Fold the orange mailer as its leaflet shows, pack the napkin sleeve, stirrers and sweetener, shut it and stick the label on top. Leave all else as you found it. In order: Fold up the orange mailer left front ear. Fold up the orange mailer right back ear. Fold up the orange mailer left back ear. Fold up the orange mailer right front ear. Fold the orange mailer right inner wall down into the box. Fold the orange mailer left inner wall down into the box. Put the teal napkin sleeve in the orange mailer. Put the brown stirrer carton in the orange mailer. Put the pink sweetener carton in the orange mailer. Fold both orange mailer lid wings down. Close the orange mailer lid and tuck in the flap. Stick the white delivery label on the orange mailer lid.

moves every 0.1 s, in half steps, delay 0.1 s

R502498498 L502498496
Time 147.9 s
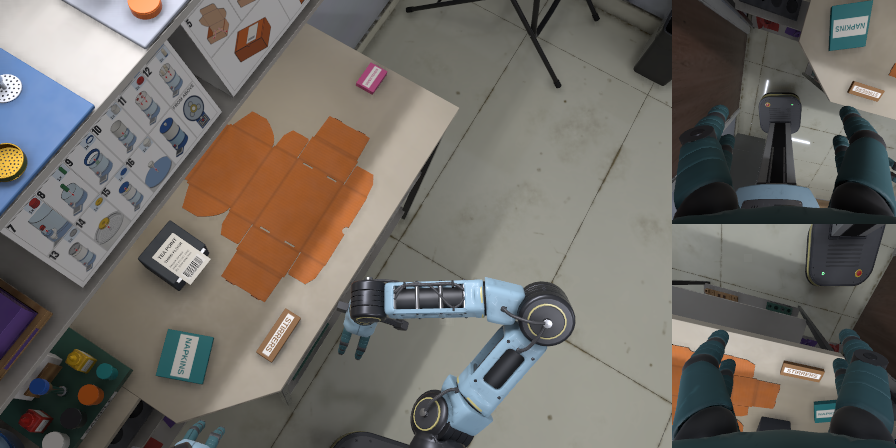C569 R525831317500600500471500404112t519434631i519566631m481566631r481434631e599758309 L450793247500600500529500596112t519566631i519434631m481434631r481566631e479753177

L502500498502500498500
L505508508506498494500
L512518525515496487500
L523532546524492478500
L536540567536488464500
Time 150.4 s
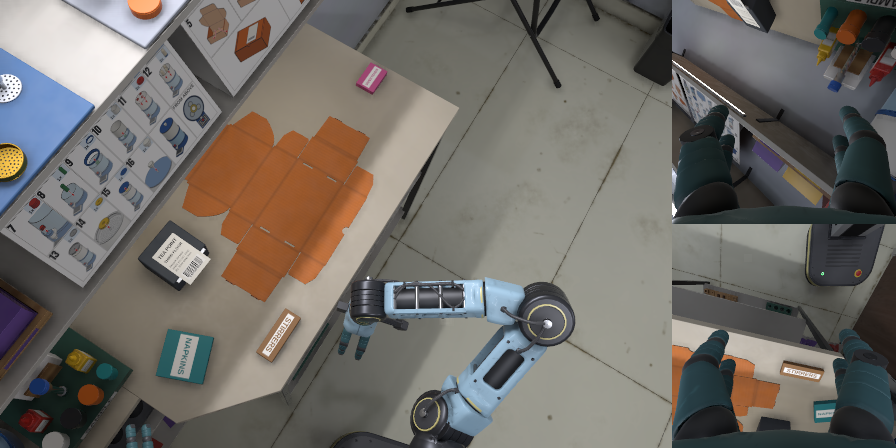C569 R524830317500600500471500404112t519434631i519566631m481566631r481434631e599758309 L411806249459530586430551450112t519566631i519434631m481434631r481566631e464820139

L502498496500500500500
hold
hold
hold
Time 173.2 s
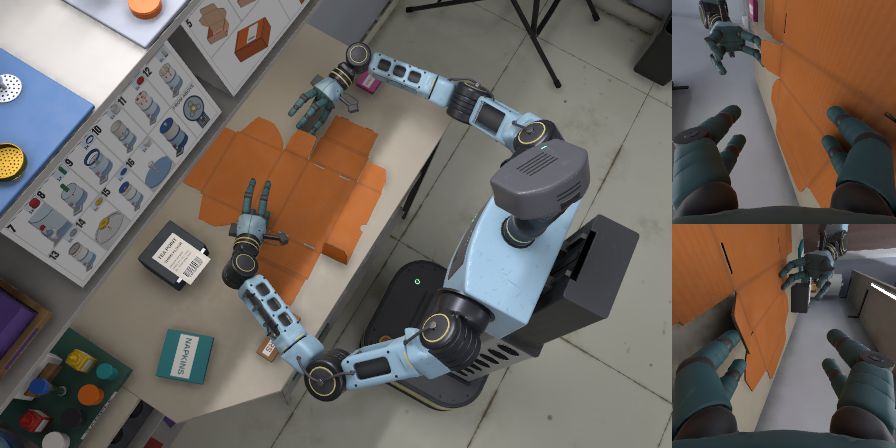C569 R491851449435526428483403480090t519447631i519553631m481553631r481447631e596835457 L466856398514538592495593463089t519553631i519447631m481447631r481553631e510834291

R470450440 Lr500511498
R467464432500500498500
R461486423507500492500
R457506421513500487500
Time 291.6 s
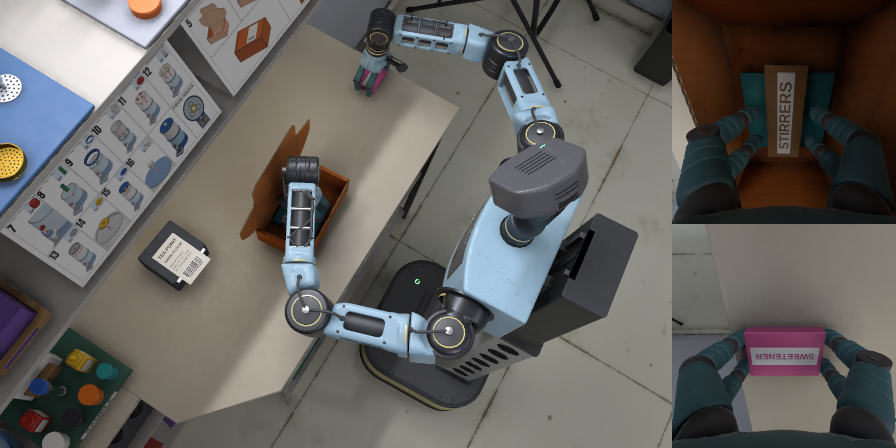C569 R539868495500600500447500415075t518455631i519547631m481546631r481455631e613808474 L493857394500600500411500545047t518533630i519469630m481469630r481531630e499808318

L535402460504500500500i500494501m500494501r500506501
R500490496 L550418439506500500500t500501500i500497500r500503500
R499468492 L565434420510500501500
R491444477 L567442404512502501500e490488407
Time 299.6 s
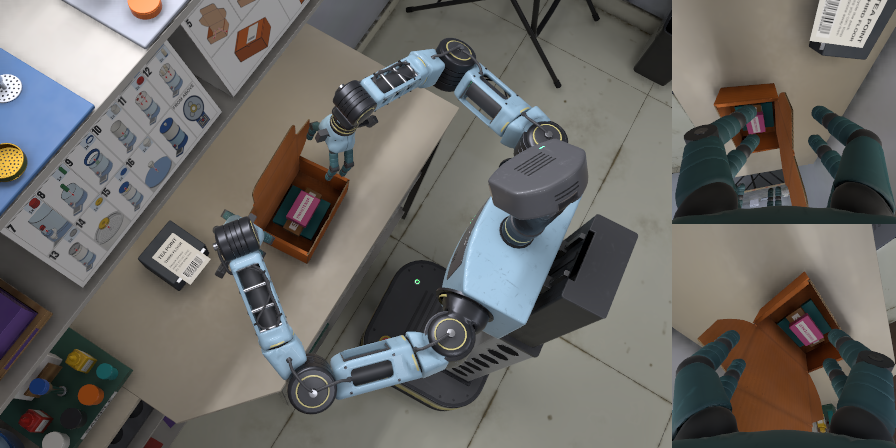C569 R507821415477597495545507411092t518446631i519554631m481554631r481446631e576796458 L463818363496594535413480544057t518537631i519463631m481463631r481537631e500798283

R501456570507424517500
R491470578507424518500
R482484583507426518500e531502520
R474506586505442514500e521504513
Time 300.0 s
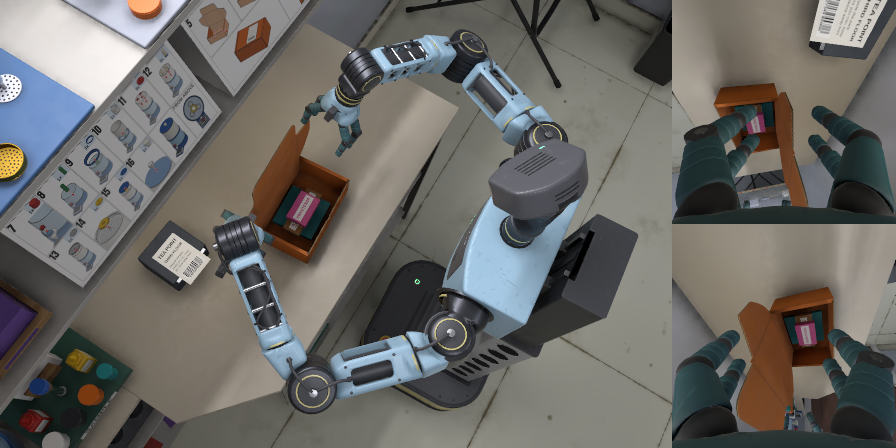C569 R506814426471595487576515437092t518446631i519554631m481554631r481446631e583795463 L462818363496594535413480544057t518537631i519463631m481463631r481537631e500798283

R470524582503462510500
R478526561
hold
R497506514502498502500
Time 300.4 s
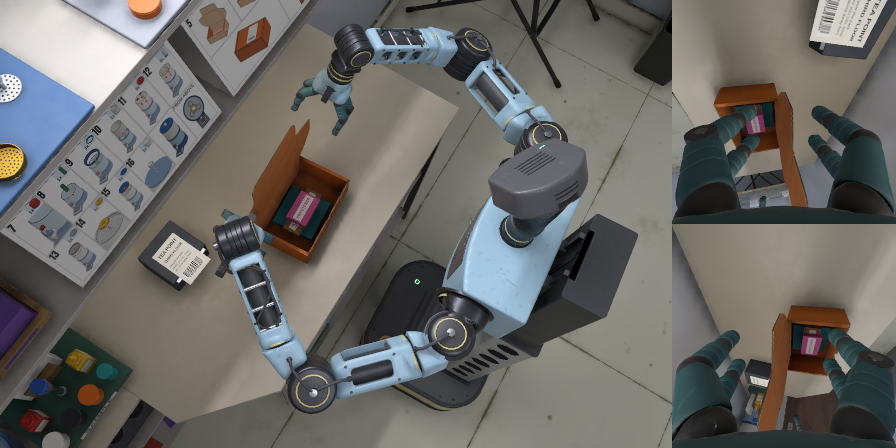C569 R501817437470594482587519455092t518446631i519554631m481554631r481446631e586797465 L462818363496594535413480544057t518537631i519463631m481463631r481537631e500798283

hold
hold
hold
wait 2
R502498498
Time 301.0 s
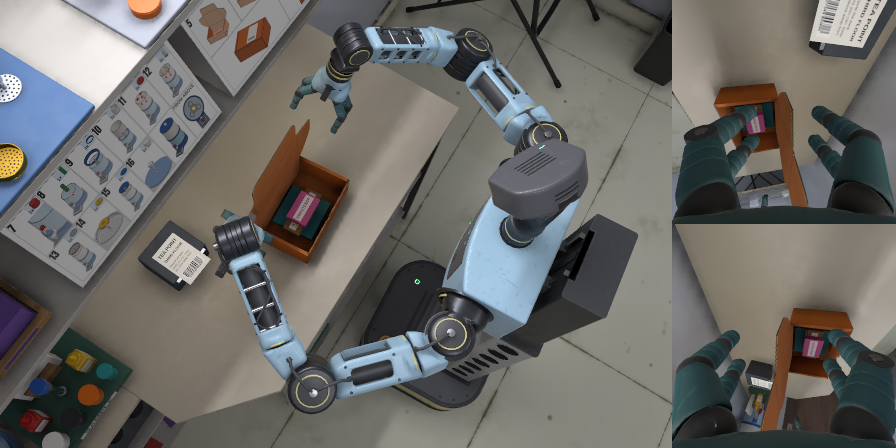C569 R501818438469594482587520455092t518446631i519554631m481554631r481446631e586797466 L462818363496594535413480544057t518537631i519463631m481463631r481537631e500798283

R502498496
hold
hold
hold
hold
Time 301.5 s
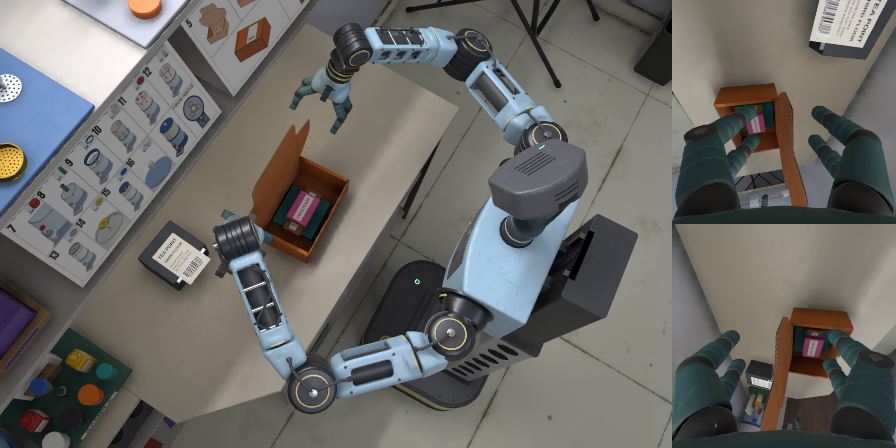C569 R501818438469594482587520455092t518446631i519554631m481554631r481446631e586797465 L463818363496594535413480544057t518537631i519463631m481463631r481537631e500798283

R481510485498498496500t500512500i500488500m500488500r500511500 L502508526496504496500t500488500i500512500m500512500r500488500
R462522473497498492500 L501520550495508492500
R458534469497498490500t500512500i500488500m500488500r500511500 L500534556495508492500t500496500i500504500m500504500r500496500
R466542476496498494500t500512500i500489500m500489500r500510500 L501544544t500495498i500508498m500508498r500492498
R479546483t500512500i500488500m500488500r500511500 L504546528t500497500i500504500m500504500r500496500
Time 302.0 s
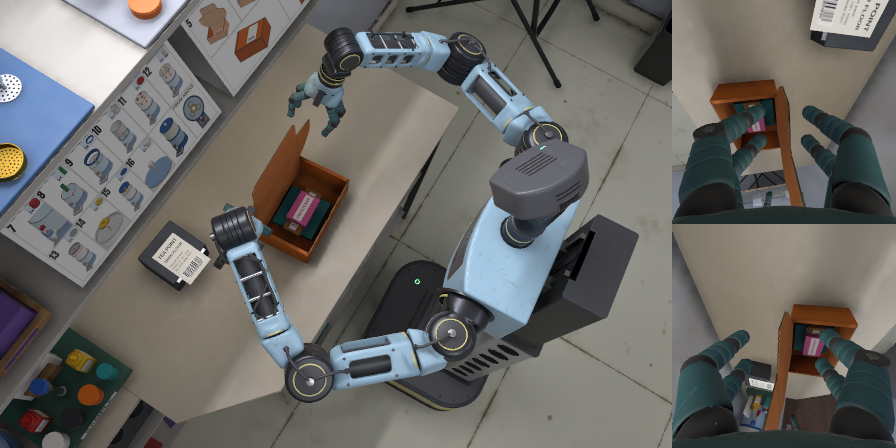C569 R497820435473594481588517456070t518458631i519544631m481543631r481456632e581797462 L462820368500594533413484547038t518527631i519472632m481472632r481528632e498798289

R489544485t500512500i500488500m500488500r500511500 L507544518t500496499i500506499m500506499r500494499
R495532492t500511500i500488500m500488500r500511500 L505532510t500494499i500509498m500509498r500491498
Rt500505500i500495500m500495500r500511500 L504520506t500500501i500499500m500499500r500501500
Rt500504500i500494500m500494500r500506500 Lt500502501i500497501m500497501r500503501
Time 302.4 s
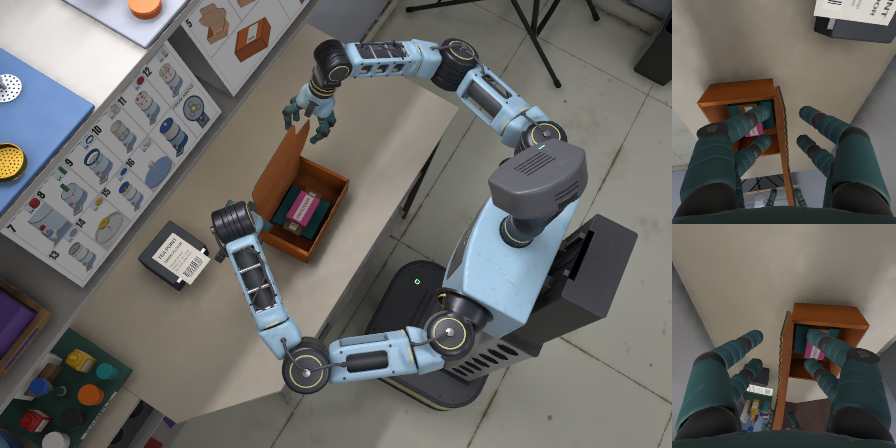C569 R494827432474594480589515456042t518472631i519530631m481530631r481468632e579800460 L462827372501595532413485548027t518522630i519479630m481479630r481521630e498801292

Ri500497499m500497499r500503499 Lr500504501
Rt500506499i500492498m500492498r500506498
Rt501500500i500498500m500498500r500502500
Rt500499500r500501500
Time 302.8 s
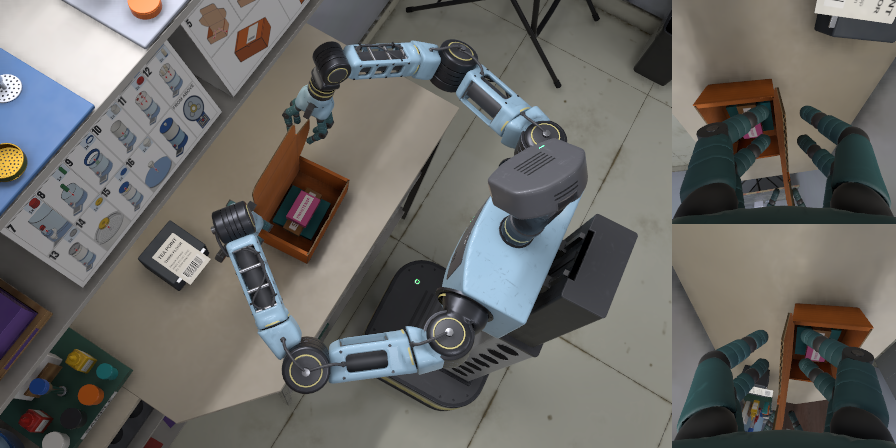C569 R493828432474594480589515456031t518477631i519525631m481524631r481475631e579800460 L462829373501595533413484548031t518524631i519476631m481476631r481523631e498801292

hold
Rt500505500i500496500m500496500r500505500 Lt500495500i500505500m500505500r500495500
Rt500505500i500495500m500495500
Rt500505500i500495500m500495500r500505500 Lt500495500i500505500m500505500
Rt500505500i500495500m500495500r500505500 Lt500495500i500505500m500505500r500495500
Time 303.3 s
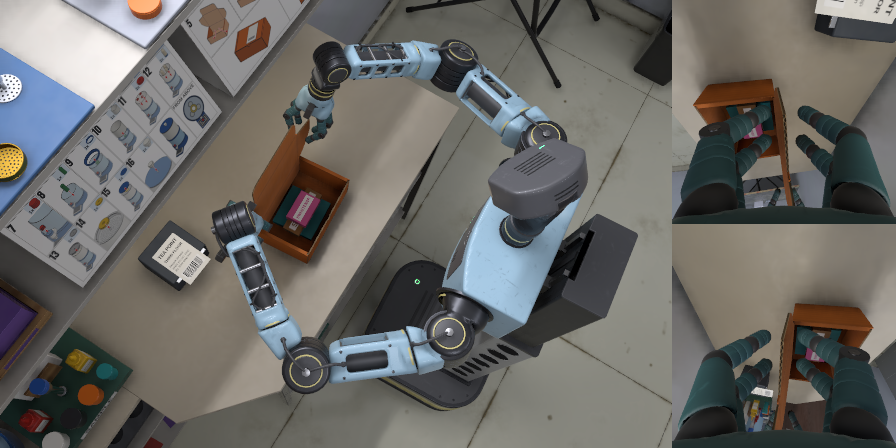C569 R493828432474594480589515456025t519480631i519521631m481521631r481480631e579800460 L462829373501595533413484548025t518521631i519479631m481479631r481521631e498801292

Rt500505500i500495500m500495500r500505500 Lt500495500i500505500m500505500r500495500
Rt500505500i500495500m500495500r500505500 Lt500495500i500505500m500505500
R502500498t500505500i500495500m500495500r500505500 Lt500495500i500505500m500505500r500495500
Rt500505500i500495500m500495500r500505500 Lt500495500i500505500m500505500r500495500
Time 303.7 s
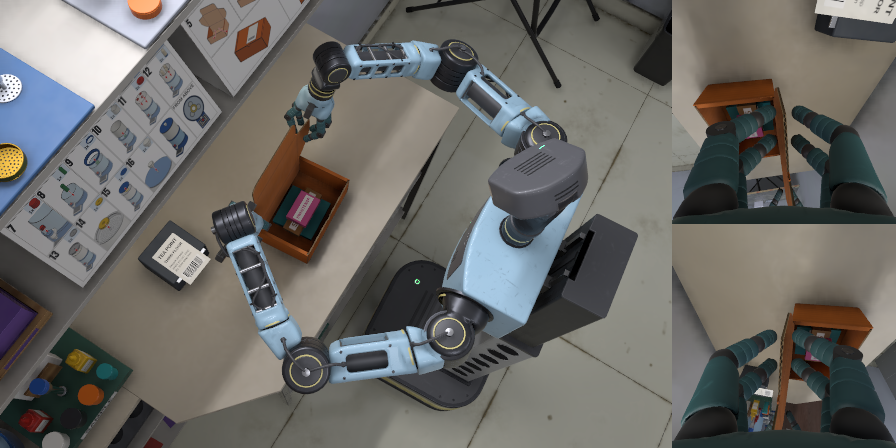C569 R493828432474594480589515456013t519486631i519516631m481515631r481485631e579800460 L462829373501595533413484548014t518515631i519485631m481485631r481515631e498801292

Rt500505500i500495500m500495500r500505500 Lt500495500i500505500m500505500r500495500
Rt500505500i500495500m500495500r500505500 Lt500495500i500505500m500505500r500495500
Rt500505500i500495500m500495500r500505500 Lt500495500i500506500m500505500r500495500
Ri500500499m500495500r500500499 Lt500495500i500501500m500505500r500495500
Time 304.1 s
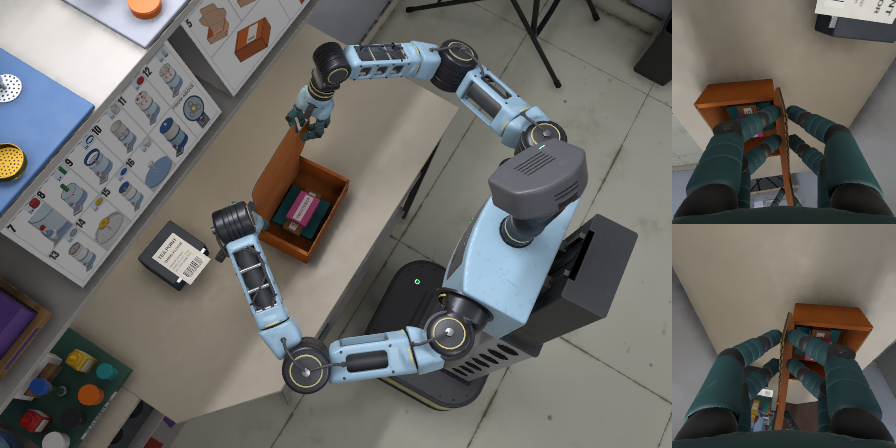C569 R493828432474594480589515456002t519492631i519510631m481510631r481490631e579800460 L462829373501595533413484548003t518509631i519490632m481490631r481510631e498801292

Rt500504498i500494497m500495498r500506497 Lt500496498i500508497m500506497r500494497
Rt500511494i500482491m500484491r500518491 Lt500489493i500520489m500518490r500483490
Rt500517489i500471483m500474483r500528484 Lt500482489i500530481m500527482r500473483
Rt500519488i500469481m500472481r500529481 Lt500481488i500531479m500528481r500471481
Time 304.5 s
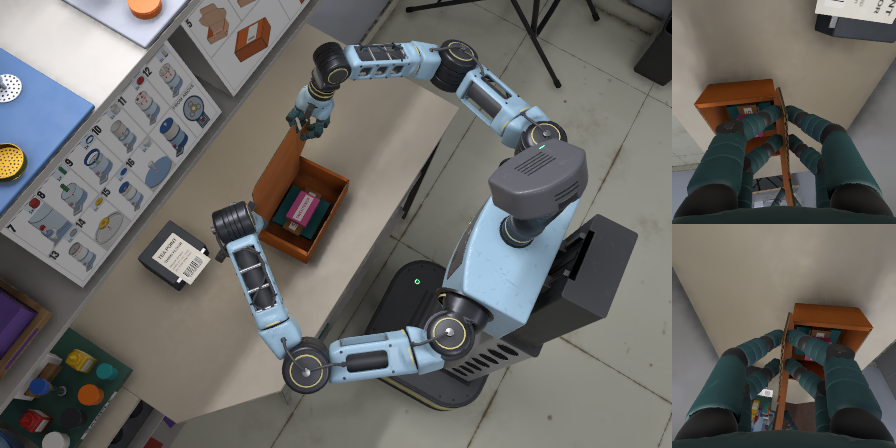C569 R493828432474594480589515456000t519495631i519509631m481507631r481492631e579800460 L462829373501595533413485548000t518506631i519491631m481493631r481508631e498801292

R504498500t500518489i500470481 Li500529481r500472482
Rr500528482 Lt500482489m500527482
Li500529481
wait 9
R519500491505502508500 L519500489503496508500e504498474
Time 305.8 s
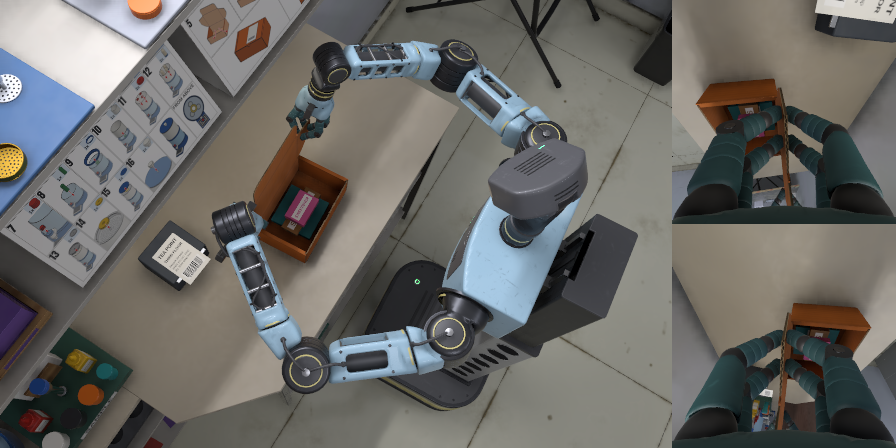C569 R493828432474594480589515456000t519495630i519508630m481506630r481493630e579800460 L462829373501595533413485548000t518505630i519492631m481494630r481507630e498801292

R535502482511502517500 L535502480509494517500e512504441
R558510470516502529500 L558508468516494529500
R573518463520502537500 L571518459522496536500
R579532459521502542500 L577532455523498542500
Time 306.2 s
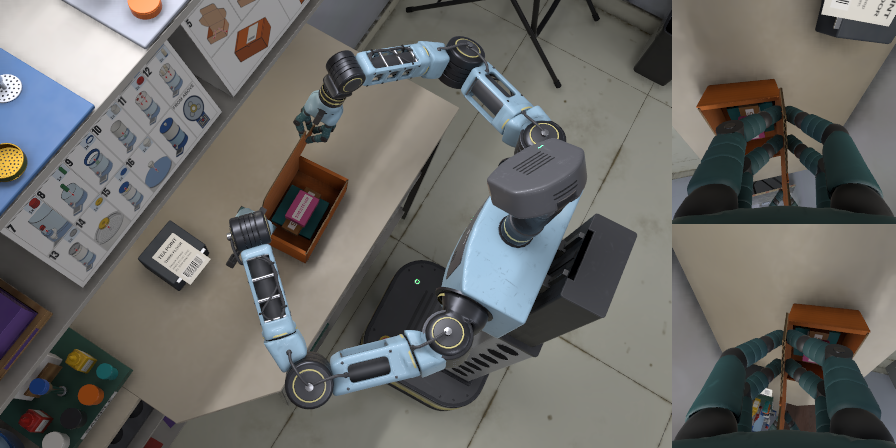C569 R498829430464592485586526456000t518495630i519508630m481506630r481493630e584802464 L467829370491592537414474544000t518505630i519492631m481494630r481507630e500802285

R579548459523500544500 L577548455523500544500
R571562463523500542500 L571562461523500544500
R562570468523498542500 L563570464523502542500
R550572475522500538500t500517490r500526484 L548572471521502540500
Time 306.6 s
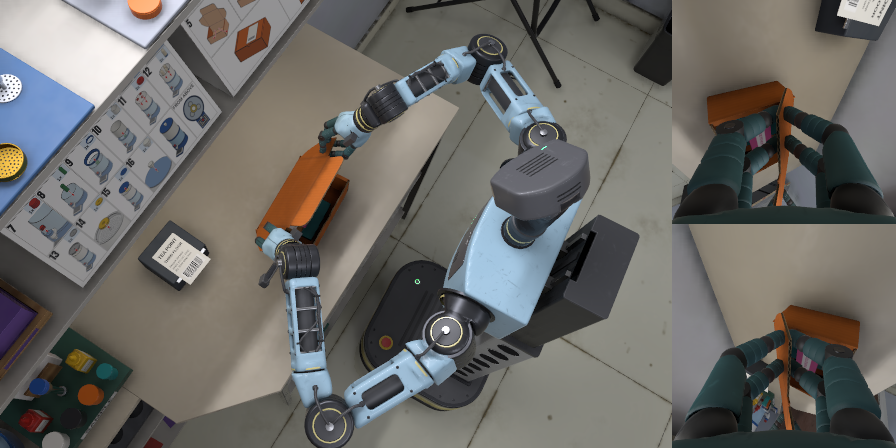C569 R509835424443582496576551461000t518496630i519508631m481507631r481495629e598808470 L478836365469582548423448538000t518505629i519492631m481493630r481506629e508804266

R537566480518500533500 L538568478518502533500t500483491i500530480m500529481r500475484
R527552486510500523500i500473482m500469479r500521487 L527554486511500521500i500527482m500531480r500478486
R517538491t501522489i500474482m500468479r500524484 L517540491505500508500t501479490i500526482r500477485
R508526495498500502500 L510528495
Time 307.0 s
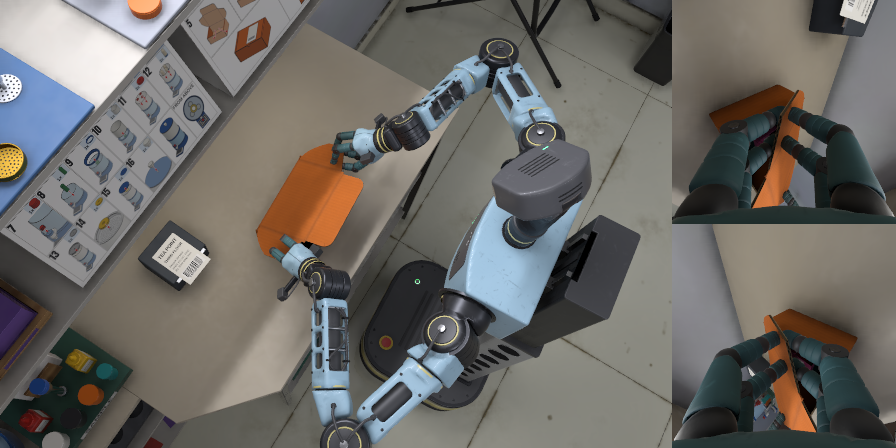C569 R514843422428569504565569468000t517490630i519503629m481511632r481498629e608813472 L483843362454569555436431534000t517511630i519497630m481490632r481503628e516804256

R504516498492500495500 L504518496501500490500
R496496504485504485500 L494496502495496478500
R485474509476508476500 L485474507494492466500
R475458514466518476500 L475458514499484458500
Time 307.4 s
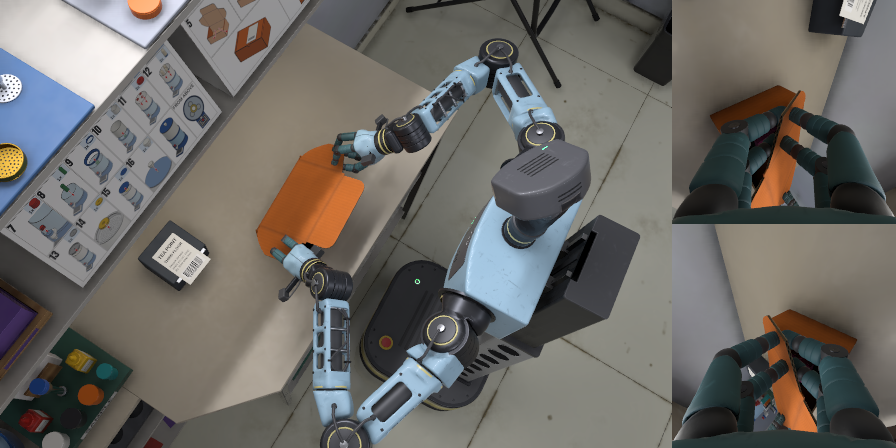C569 R514842422429570505566568467000t517490630i519503630m481511632r481499628e608813472 L483843362454571554435432534000t517511630i519497630m481490632r481502628e516805256

R469450518461528481500e462472497 L469450518505474456500
R465450520455542483500t501521490i500472480 L466450522509458453500i500528480m500533478r500478485
R463454520449556481500 L466456524509444449500i500529479
R469464516447570480500 L474464524512430447500e462500562
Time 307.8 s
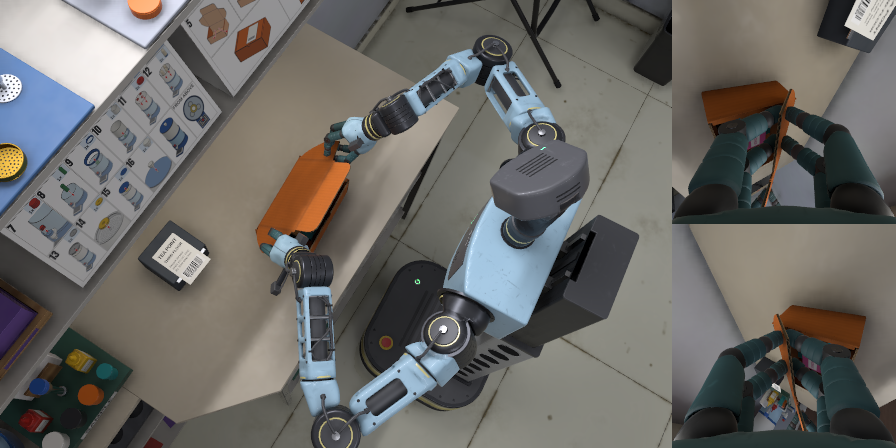C569 R509835424438579499566551445000t518494630i519506631m481510632r481498628e602810471 L478836365464579550417449522000t518507630i519494631m481490632r481503628e512805262

R479472511449580485500t501519489i500470478 L486472525515420449500i500530478m500531480
R492482503455590491500 L502482524517410455500
R500486498458598495500m500469480 L514488525519402461500
R505492490462602499500 L524492524518398467500
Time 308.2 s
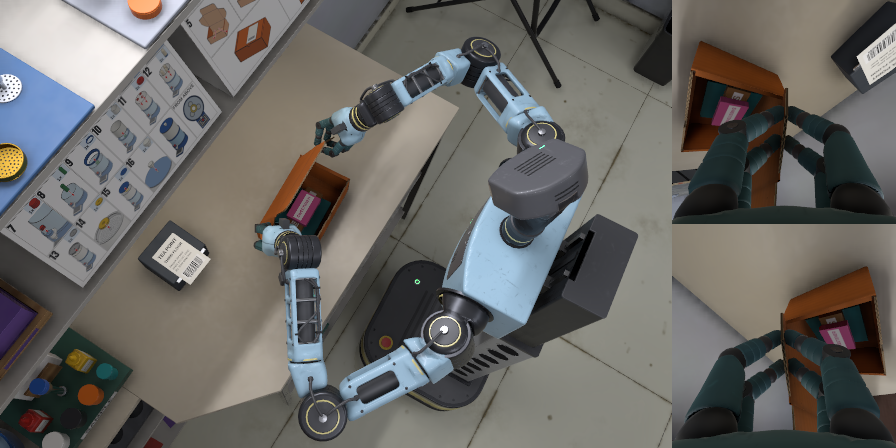C569 R505831426445584501539526412000t518493631i519506630m481510631r481497629e595809469 L476832368467584543406474480000t518507631i519495630m481491631r481504629e506805270

R505496486466602502500i500471479m500469481r500525482 L528496524520398473500i500528479m500530481r500475482
R507498482472598504500 L530498526519402479500
R507500480475592508500 L532500526521406483500i500527481
R507500480479586511500 L532500526521414487500i500528480r500475483
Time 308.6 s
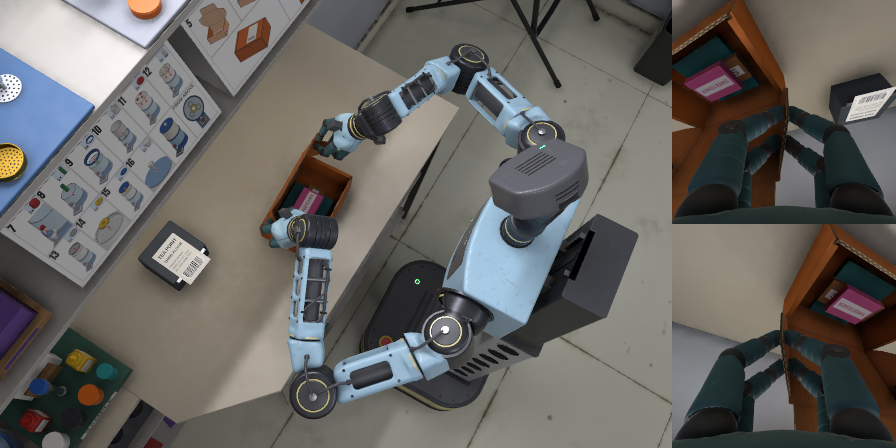C569 R506831424450585514487509401000t518493631i519506630m481510632r481497629e588810465 L479831372459585532428491432000t518507631i519495630m481491631r481504629e502807280

R505500480481580511500 L532500528521420491500
R505500482483572511500e462494475 L530502526518430493500
R505502486487562511500t500520489i501472480e471476486 L528502524516440497500
R509504489493546514500e484470497 L527504520516454501500e497506548
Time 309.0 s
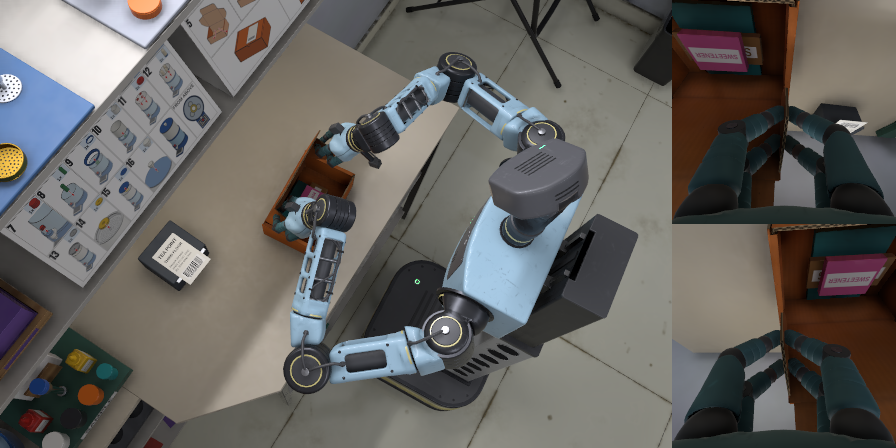C569 R507831422454585526447497415000t518493631i519506630m481510632r481497629e581812460 L483832377452585522462502408000t518507631i519495630m481491631r481504629e499810292

R515508491497532514500e498480504 L529508514514468505500
R525516492503518516500e511494511 L532516508513482511500
R533524492509506521500i501472480m501470482 L536524500513494519500
R535532490513498521500 L535532492512502523500t500480489i501528480m501529482r501475483
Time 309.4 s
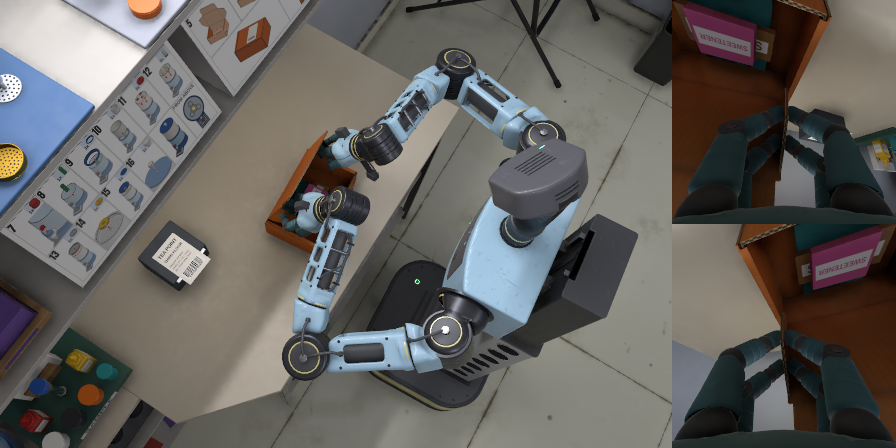C569 R509833421452581533434491426000t518493631i519506630m481509631r481497629e580808460 L487833379445581519478508403000t518507631i519495630m481491631r481504629e499811298

R533536488515494521500i501471479m501470482r501525483 L531538488510506525500
R529540490517490519500 L527542488508510525500i501529479m501528483r501475483
R527544492519486519500 L523546488506514526500
R522548493519482517500i501471478m501471483r501525483 L521550487502518526500
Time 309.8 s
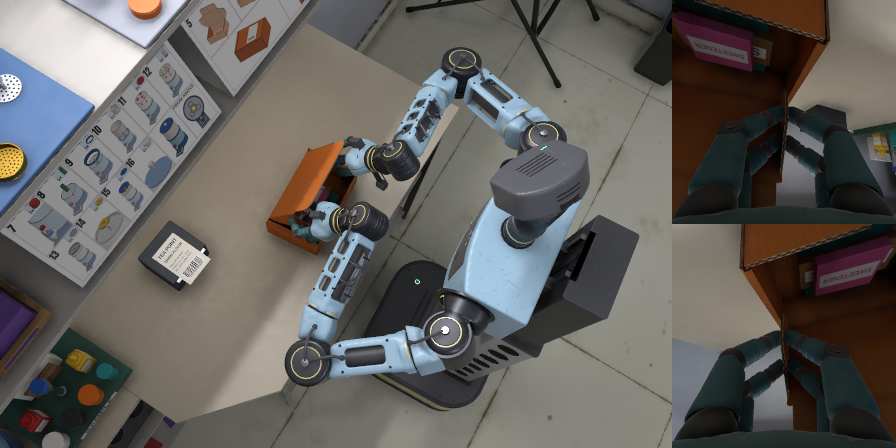C569 R513837419440570538438489423000t518493631i519506630m481509631r481497629e584810463 L492837377434570526475511404000t518507631i519495630m481492631r481504628e500814295

R520548495519482513500 L517550489500520526500m501527485r501475484
R514538497514486507500i501471478m501472484r501525483 L511542493497516516500
Li501530478m501526486r501475484
Rt500521488i501471478m501473485r501525484
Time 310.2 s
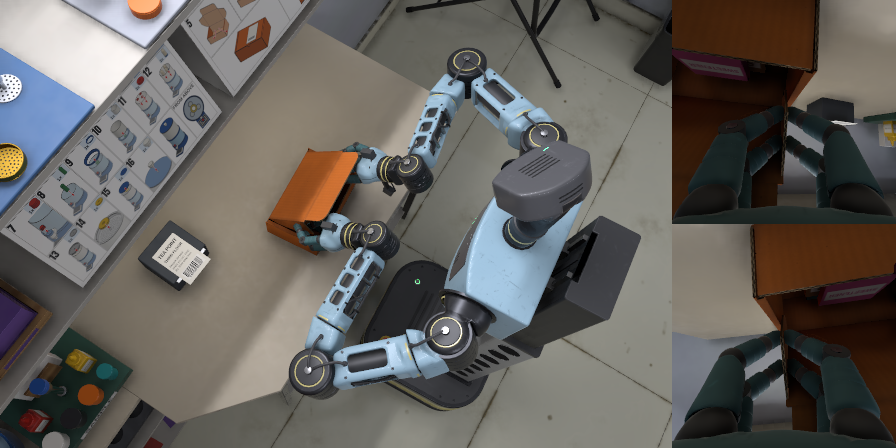C569 R516842418430559540445491417000t518493631i519506630m481508631r481496628e589813464 L494842375426558533465508407000t518507631i519495630m481493630r481505628e502817289

R498512502
L500514504m501525486r501475484
hold
Rt501516492i501476485m501480490r501520489 Lt500484492i501524485m501519491r501480490
R498510504t500506498i500491496m500493498r500507497 L500512502t500494498i500509496m500507498r500493497
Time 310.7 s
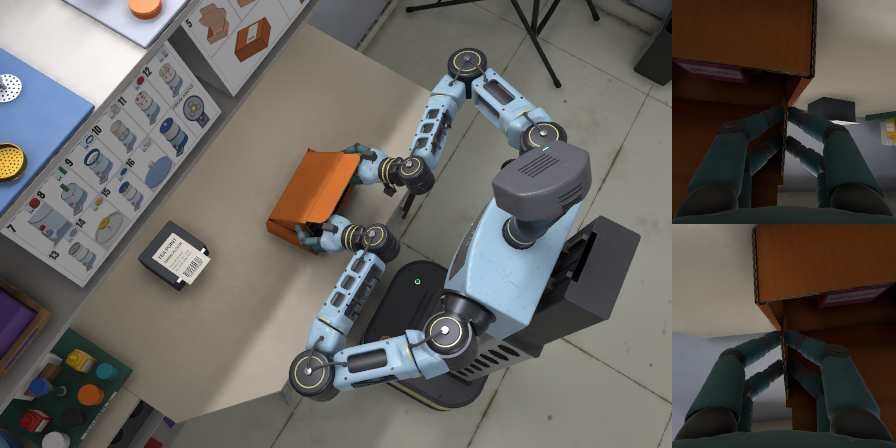C569 R517843418429558540446491416000t517493631i519506630m481508631r481496628e590814465 L494843375425557533464508407000t517507631i519495630m481493630r481505628e502817288

Rt500499500i500501500m500501500r500499500 L498512502t500501500i500499500m500499500r500501500
R500506506t500497500i500503500m500503500r500497500 L498510500t500503500i500497500m500497500r500503500
R506502502498500494500t500496499i500505500m500505500r500496500 L500504496t500505499i500495500m500495500r500504500
R527494490495502488500t501488499i500513500m500512500r500486502 L517498487497494492500t501511499i500487500m500488500r500513502
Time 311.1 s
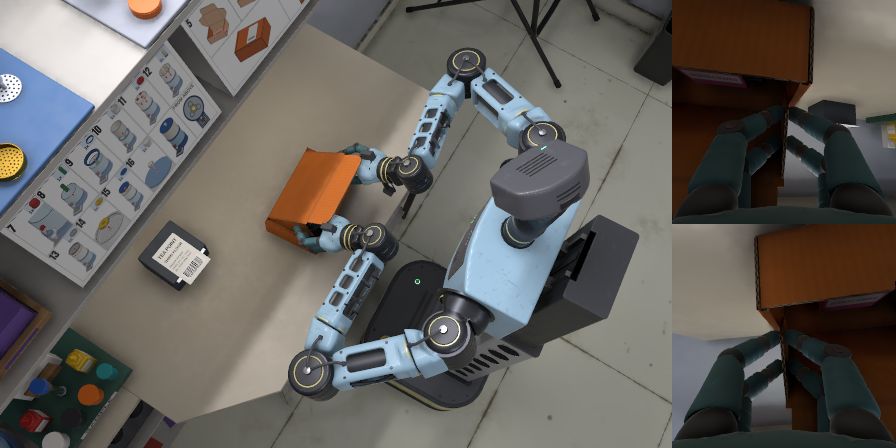C569 R516844419430560539446492416002t517490632i519508631m481511631r481494629e590814465 L494844375427560533464507407001t517510632i519493631m481491631r481508628e502817288

R550490475489506479500t501488499i500511500 L535494480495484486500t501511499m500490500r500514502
R567488464486508473500t501492500m500505500r500491502 L550492475493478482500t501507500i500492500r500508502
R571490465486508471500t500499500e478490493 L556492474491474479500t501501500m500498500e497506552
R554492472489506479500t500502500e482480495 L558492474491474477500r500500501e486474557
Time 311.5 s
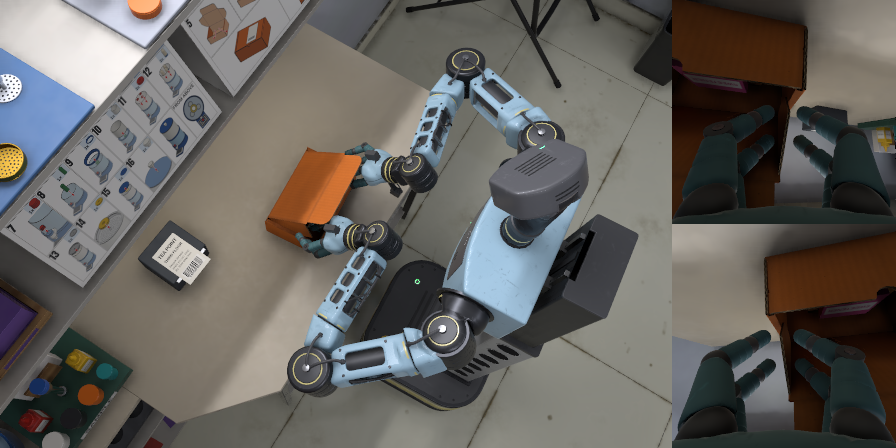C569 R522843416436567538444493418024t518478631i519519631m481521631r481482630e589814464 L498844373429565527470507405024t518521631i519481631m481481631r481520630e502818291

R535492488493506485500e490470503 L554492476491474479500e476434557
R530490524493514489500r500499500e517456519 L539492481493480485500e477424545
R538484561491522487500e546452533 L521492483495484492500e484434525
R551478582489530485500e567442543 L500490472497478492500e490448499
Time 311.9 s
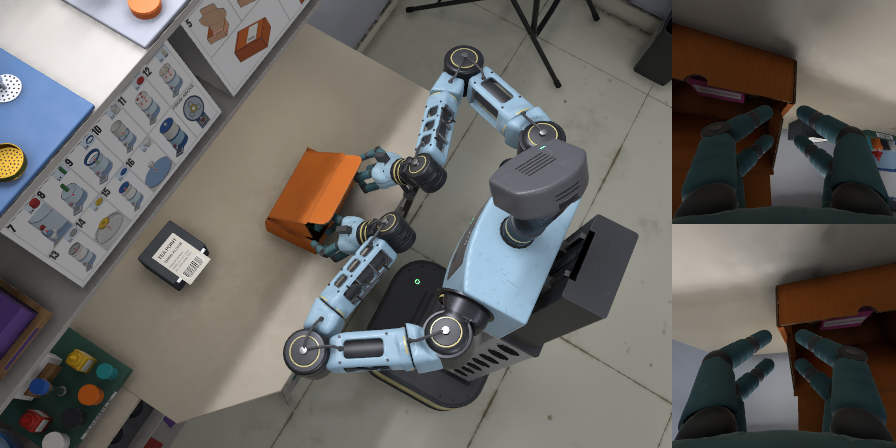C569 R529842414445575537440495420024t518480631i519520631m481520631r481481631e587810464 L506843369434573516483507402024t519520631i519480631m481480631r481520631e499812299

R561468578485538483500e570434539 L483490457497468490500e491446481
R568452539477550482500e533420520 L474488442499458488500e494444468
R569436493467562482500e496406502 L466486434499452486500e497436462
R556426450459574481500e461394481 L459484427499446484500e499438450
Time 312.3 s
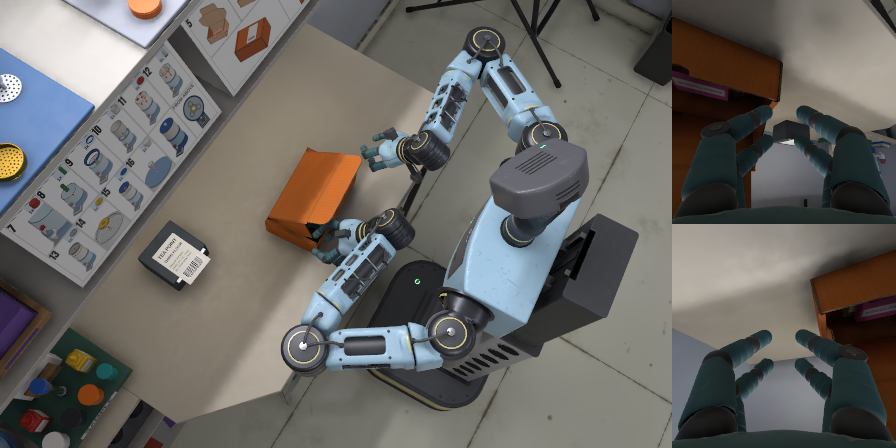C569 R538838426458582540426495433024t518480631i519520631m481520631r481480631e597800471 L505842364436576505498506400024t519520631i519480631m481480631r481520631e497803298

R537422426455584479500e446378464 L451482425501442480500e508438434
R510422416453590479500e447372452 L447478424506438472500e513436423
R488422415453592479500e453384447 L447476426510434467500e520438417
R473426418453594481500e455418449 L452474433513432461500e523454423
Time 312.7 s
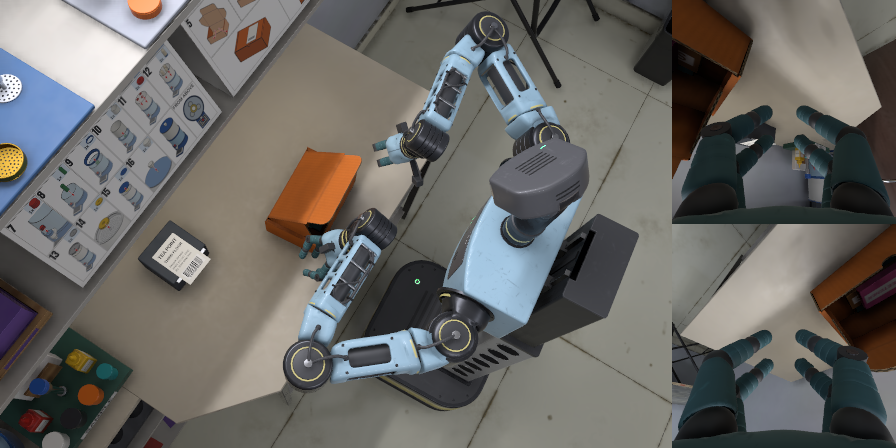C569 R545827418483593532405493470024t518480631i519520631m481520631r481480631e591783467 L498840352445583488528505404024t519520631i519480631m481480631r481520631e498793288

R463430419451592481500e457452457 L462474441515430459500
R449442426453588481500 L469478454515430459500
R439454430455580481500 L472486466515430459500
R430474431467556486500 L473496484515430459500
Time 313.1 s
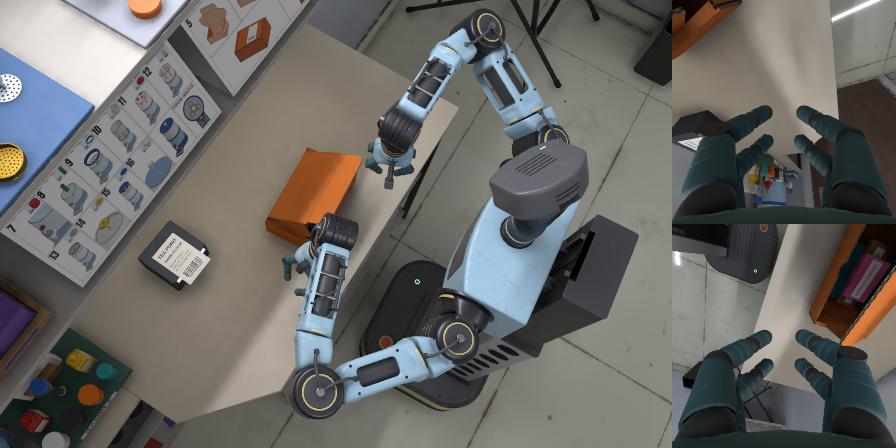C569 R541816405505599510402503520024t518480631i519520631m481520631r481480631e584772459 L492836341470593479562502422024t519520631i519480631m481480631r481520631e502788277

R430490431480534493500 L474506500515430461500
R449500446 L473514520515430461500
R470502468 L471520538515430461500
L468524554515432461500
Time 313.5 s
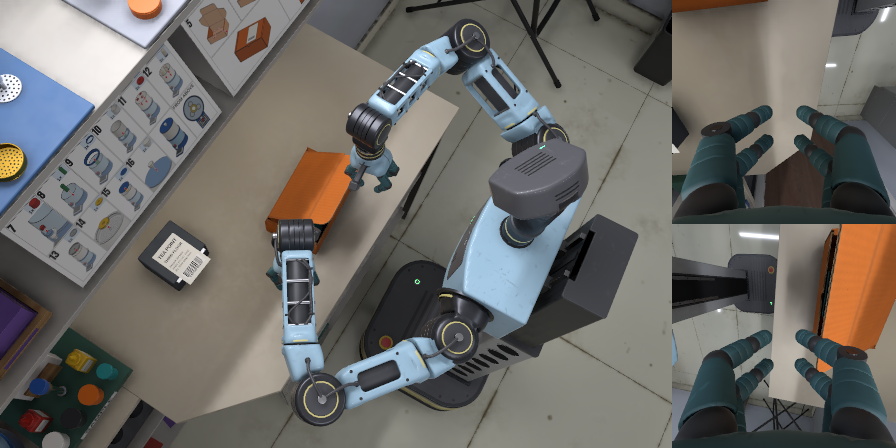C569 R531813394513599494411515543024t518480631i519520631m481520631r481480631e575772452 L488837340500598482586491451024t519520631i519480631m481480631r481520631e503789276

L463524568517432461500
L457522575517430461500
R504500500e500502500 L451518579517430461500e484518563
Re500498498 L444508580517430461500
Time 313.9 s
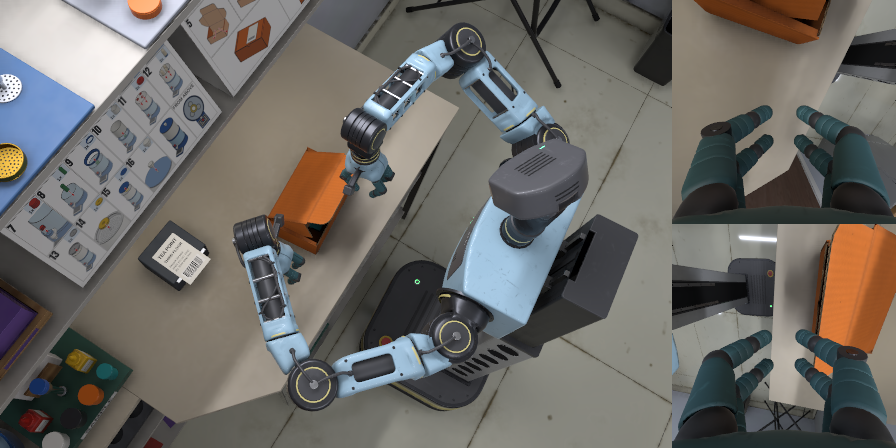C569 R529813392513599494411514543024t518480631i519520631m481520631r481480631e574772450 L482840350526596495595474484024t519520631i519480631m481480631r481520631e500793283

L440500582517430461500
L438490582517430461500
L440484584517430461500
L446482589515430461500
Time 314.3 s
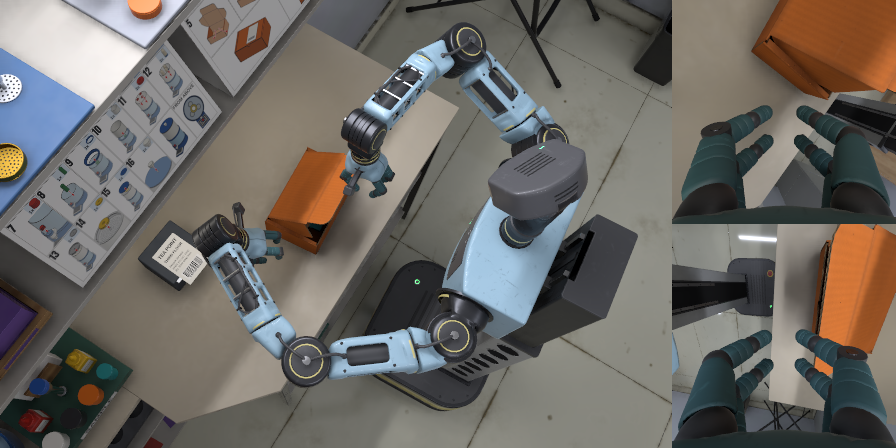C569 R529814392513599494411514543024t518480631i519520631m481520631r481480631e574772450 L473841362545588517587453516024t519520631i519480631m481480631r481520631e497795294

L456484595515430461500
L471488604515430461500
L487496611517430461500
L506506621517432463500
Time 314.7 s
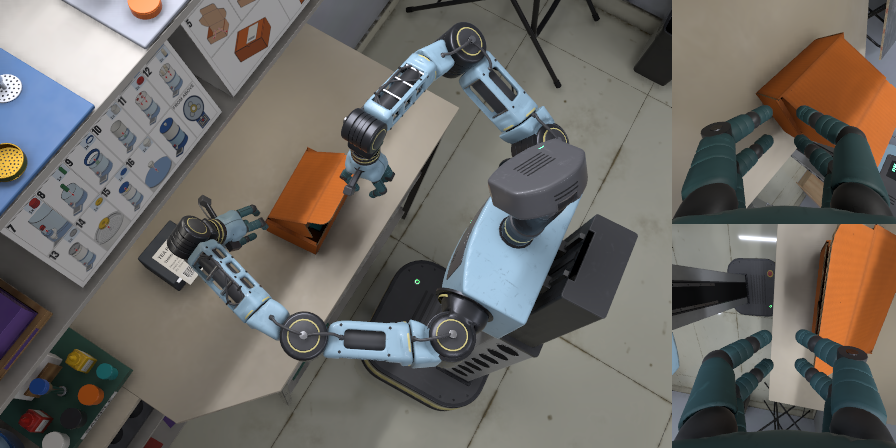C569 R529814392512599494411514543024t518480631i519520631m481520631r481480631e574772450 L465838377551575543563434540024t519520631i519480631m481480631r481520631e497798306

L522516626514436465500
L536520623512452473500
L544524615509468483500
L551526608505482490500
